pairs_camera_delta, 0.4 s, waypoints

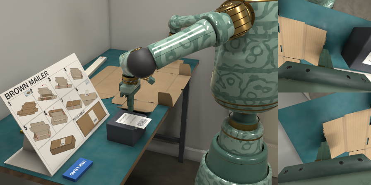R 207 -212 1932, -1 89 45, -35 42 -84, 0. L -35 67 1348, -1 91 41, -35 39 -85, 0. Base. Camera 688, 1 -90 -43

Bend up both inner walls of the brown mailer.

R: position x=-14 y=-14 z=-47 rotation rx=-0.7 ry=-0.4 rz=+0.2 grip=+1 | L: position x=+13 y=-46 z=+19 rotation rx=+0.8 ry=+0.2 rz=-0.1 grip=+1 | base forward=+0 left=+0 turn_left=+0.0
